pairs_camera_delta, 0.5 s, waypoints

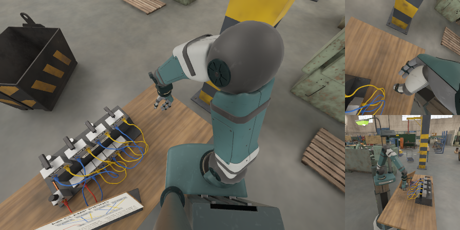R -73 -44 721, -55 58 60, 74 -1 68, 29, tips 15 25 124, 21 69 125, 4 69 126. Base. Head 3 63. Camera 1812, 0 -45 -89

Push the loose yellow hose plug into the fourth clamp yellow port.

done
